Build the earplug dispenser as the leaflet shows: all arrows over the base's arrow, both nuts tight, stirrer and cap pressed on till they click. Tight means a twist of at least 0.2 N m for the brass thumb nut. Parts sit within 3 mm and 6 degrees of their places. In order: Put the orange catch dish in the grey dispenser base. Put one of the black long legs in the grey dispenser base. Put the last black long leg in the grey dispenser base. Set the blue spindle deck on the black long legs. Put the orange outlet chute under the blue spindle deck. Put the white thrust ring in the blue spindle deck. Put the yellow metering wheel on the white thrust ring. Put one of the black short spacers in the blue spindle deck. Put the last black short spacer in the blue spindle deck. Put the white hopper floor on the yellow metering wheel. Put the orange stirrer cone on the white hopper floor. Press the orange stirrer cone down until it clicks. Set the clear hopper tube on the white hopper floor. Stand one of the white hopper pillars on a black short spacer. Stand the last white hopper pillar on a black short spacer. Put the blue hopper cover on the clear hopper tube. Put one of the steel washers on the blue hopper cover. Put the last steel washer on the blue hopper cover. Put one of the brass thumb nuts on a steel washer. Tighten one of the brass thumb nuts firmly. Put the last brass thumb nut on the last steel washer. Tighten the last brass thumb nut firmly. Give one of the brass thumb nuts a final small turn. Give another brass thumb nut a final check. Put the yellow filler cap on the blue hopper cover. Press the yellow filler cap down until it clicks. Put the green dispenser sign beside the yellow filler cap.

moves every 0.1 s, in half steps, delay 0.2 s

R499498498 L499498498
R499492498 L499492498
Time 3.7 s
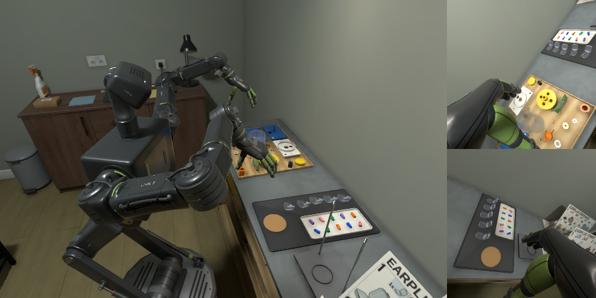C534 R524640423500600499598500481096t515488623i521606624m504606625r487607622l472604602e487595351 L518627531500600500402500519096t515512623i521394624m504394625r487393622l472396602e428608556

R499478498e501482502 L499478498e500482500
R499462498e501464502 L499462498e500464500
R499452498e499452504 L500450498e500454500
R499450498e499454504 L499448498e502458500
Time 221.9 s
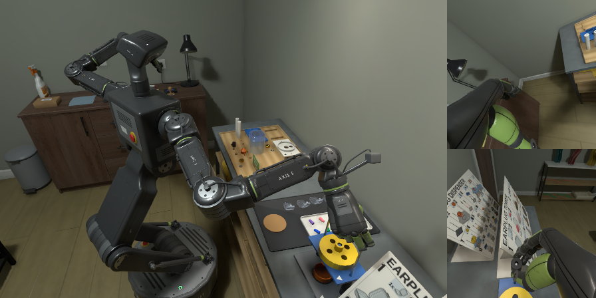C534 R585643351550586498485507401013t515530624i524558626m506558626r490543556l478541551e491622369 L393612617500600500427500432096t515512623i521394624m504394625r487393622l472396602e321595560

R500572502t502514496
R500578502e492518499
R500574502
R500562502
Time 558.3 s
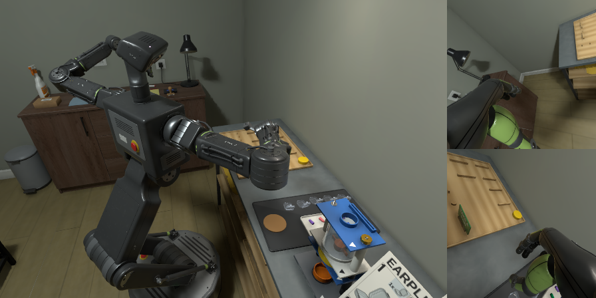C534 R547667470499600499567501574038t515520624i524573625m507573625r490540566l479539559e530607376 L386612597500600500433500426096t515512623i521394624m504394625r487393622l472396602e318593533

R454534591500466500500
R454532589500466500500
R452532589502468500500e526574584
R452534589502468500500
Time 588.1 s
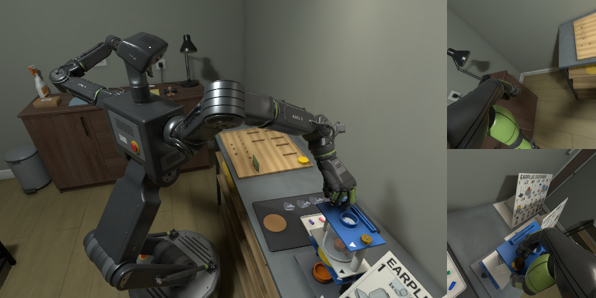C534 R578641385497600503577504437033t515523624i524571625m506571625r490541564l478539557e496562373 L386612597500600500433500426096t515512623i521394624m504394625r487393622l472396602e318593533

R500500500500416496500
R502500500500420496500r500499501
R502498500500424498500
R502500500502424498500
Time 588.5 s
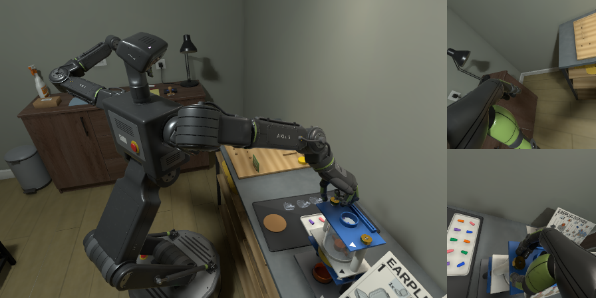C534 R578641385498600503599503487033t515523624i524571625m506571625r490541566l478540559e486571362 L386612597500600500433500426096t515512623i521394624m504394625r487393622l472396602e318593533

R502500500502420498500
R502500500500418498500
R502500500500412498500
R502500502500406498500
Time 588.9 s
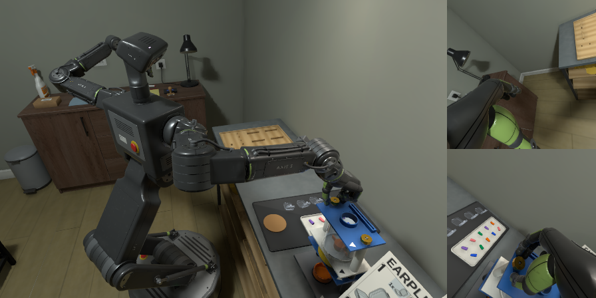C534 R578641385498600503586501551033t515523624i524571625m506571625r490540566l478540559e486591354 L386612597500600500433500426096t515512623i521394624m504394625r487393622l472396602e319593533

R502498502502402498500
R502498502502400498500
R502500500500400496500
R500500502500400496500
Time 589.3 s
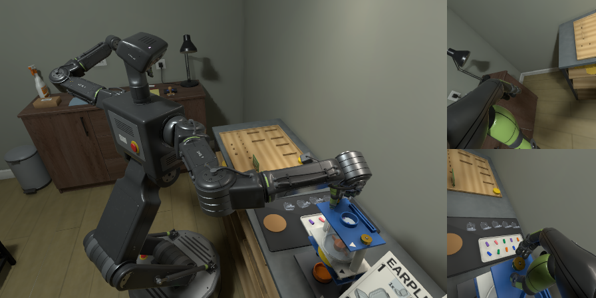C534 R579641385498600503531498595033t515523624i524571625m506571625r490540566l478540559e500603356 L386612597500600500433500426096t515512623i521394624m504394625r487393622l472396602e319593533

R500500502500422498500
R500500502498460500500
hold
R498498500498500502500
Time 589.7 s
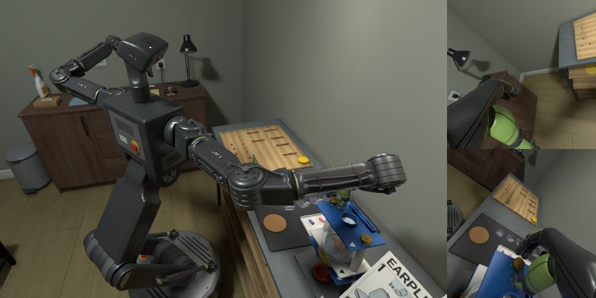C534 R579641385498600503486496599033t515523624i524571625m506571625r490540566l478540559e514606363 L386612597500600500433500426096t515512623i521394624m504394625r487393622l472396602e318593533

hold
hold
R502498502500504500500t500504500i500496500m500495500
R500498502500510500500
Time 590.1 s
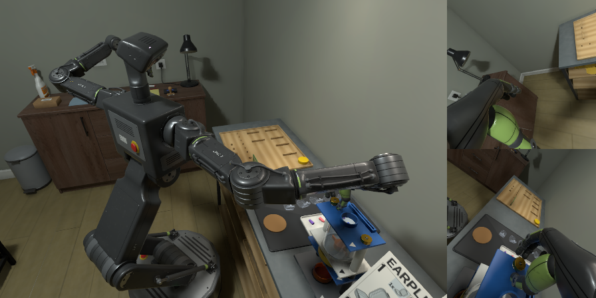C534 R578641384497600503486497599033t515523624i524571625m506571625r490540566l478540559e515606363 L386612597500600500433500426096t515512623i521394624m504394625r487393622l472396602e318593533

R498498502498520500500t500504500m500495500
R500498502498534500500t500504500i500496500m500495500
R500498502498564502500m500499500
R498500502498592502500t500503500i500496500
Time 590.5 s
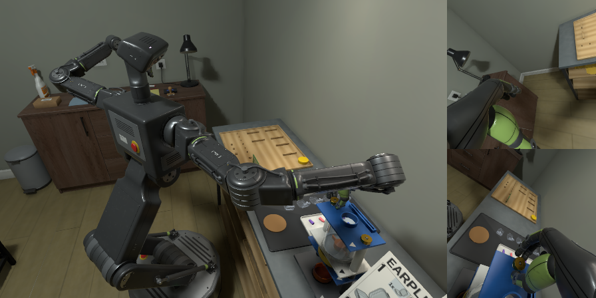C534 R579641385498600502507498600022t515528624i524566625m506565626r490540566l478540559e511605361 L386612597500600500433500426096t515512623i521394624m504394625r487393622l472396602e318593533

R498498502498606502500t500501500i500501500
R498498502498608502500t501505499i499498500m500495499r500500499
R500498502498602502500t501512496i499495498m500491497r500500497l501500498e421434489
R500498504498596500500t502517495i498491498m499489496
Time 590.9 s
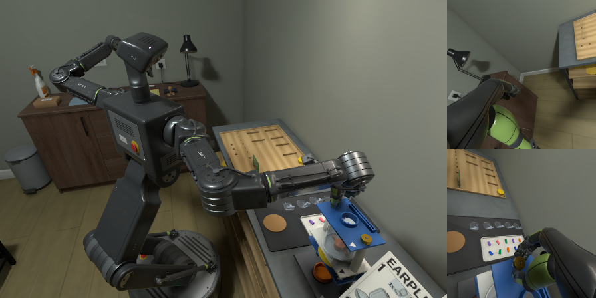C534 R578641385497600502568500574021t515530624i524565625m506566626r490540566l478540559e492600354 L386612596500600500433500426096t515512623i521394624m504394625r487393622l472396602e318593533

R500498504498588500500r500500497l501501497
R500498502498580500500i498491497m499490496r500500497
R500498502498576502500i499491497r500500497l500500498
R502498502498576502500t501515495r500500497l500500498
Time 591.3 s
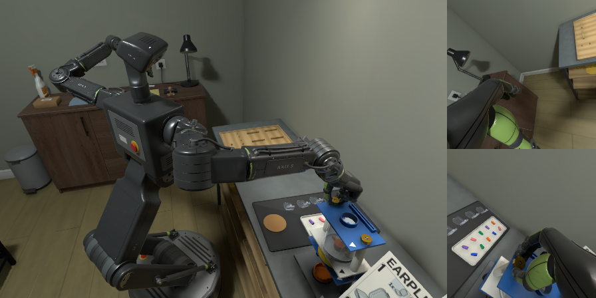C534 R578642385498600502599502517017t515532624i524564625m505564625r490540562l479540556e484580358 L386612597500600500433500426096t515512623i521394624m504394625r487393622l472396602e319593533

R502498502498578502500r500500497l500500498e527430550
R502498502498580502500
R502498500500590502500r500501497l500501498
R502498500498602502500
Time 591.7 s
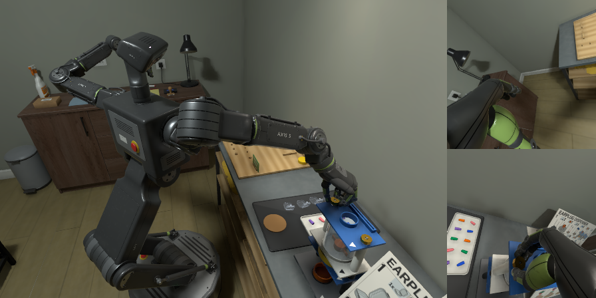C534 R578642385497600502592504460017t515532624i524564625m505563625r490540559l479540554e490564368 L386612597500600500433500426096t515512623i521394624m504394625r487393622l472396602e318593533

R502498500498610502500
R502498502498610502500t501516495m501493498r500501499l500501498
R502498500498610502500
R502498500498610504500
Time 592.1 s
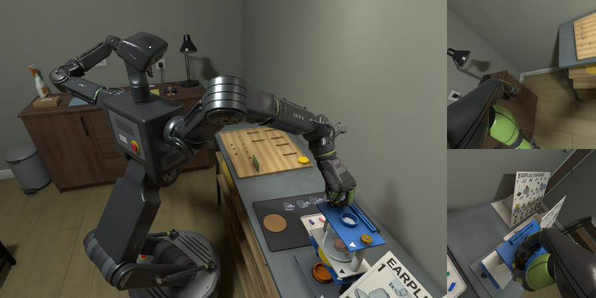C534 R578642385498600503537503407017t515531624i524564625m506563625r490541557l478541552e505559380 L386612597500600500433500426096t515512623i521394624m504394625r487393622l472396602e318593533

R502498500498610504500m500492497r499501499e575526549
R502498500500604504500
R502498500500568502500
R500498500500526500500
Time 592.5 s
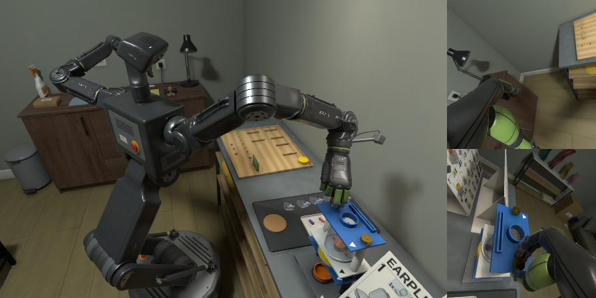C534 R578642384497600502458501409017t514531624i524563625m507563626r490542556l478542551e521564390 L386612597500600500433500426096t515512623i521394624m504394625r487393622l472396602e318594533

hold
Rt503514495i498494498m499493497r500501500
Rt502511497i498495499m499495498
hold
